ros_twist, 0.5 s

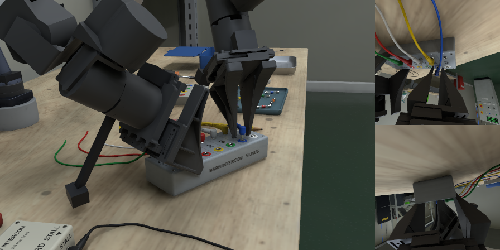R 415 -148 32, 43 70 -57, -85 53 1, 65. L 479 -63 53, 30 -46 -84, 84 54 0, 18. Camera 608 -634 272, -33 88 -34, 94 33 -4

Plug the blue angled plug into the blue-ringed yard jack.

right_twist: {linear: {x: 0.000, y: 0.000, z: 0.000}, angular: {x: 0.00, y: 0.00, z: 0.00}}
right_gripper: {position: 0.055}
left_twist: {linear: {x: 0.016, y: -0.013, z: 0.031}, angular: {x: -0.06, y: -0.07, z: 0.00}}
left_gripper: {position: 0.018}
